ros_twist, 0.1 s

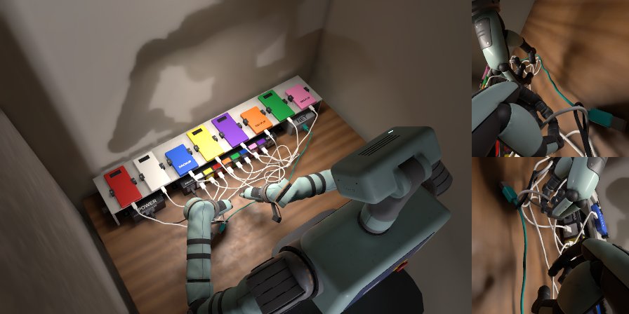R 369 28 856, 20 -23 -95, 76 65 0, 8, tips 14 25 91, 15 54 91, 5 37 62. L 390 149 849, 26 1 -97, 1 100 1, 0, tips 14 -34 92, 17 -42 92, 6 -36 63. Base. Camera -86 446 2074, 44 -32 -84, -56 -83 2

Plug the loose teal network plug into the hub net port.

right_twist: {linear: {x: 0.003, y: 0.035, z: -0.002}, angular: {x: 0.00, y: 0.01, z: -0.04}}
right_gripper: {position: 0.008}
right_thumb: {thumb_x: 0.000, thumb_y: 0.000, thumb_z: 0.000}
right_index: {index_x: 0.000, index_y: 0.000, index_z: 0.000}
right_middle: {middle_x: 0.000, middle_y: 0.000, middle_z: 0.000}
left_twist: {linear: {x: -0.021, y: 0.089, z: 0.017}, angular: {x: 0.00, y: 0.05, z: -0.16}}
left_gripper: {position: 0.001}
left_thumb: {thumb_x: 0.003, thumb_y: -0.010, thumb_z: -0.002}
left_index: {index_x: 0.000, index_y: 0.000, index_z: 0.000}
left_middle: {middle_x: 0.000, middle_y: 0.000, middle_z: 0.000}
cmd_vel: {linear: {x: 0.000, y: 0.000}, angular: {z: 0.00}}
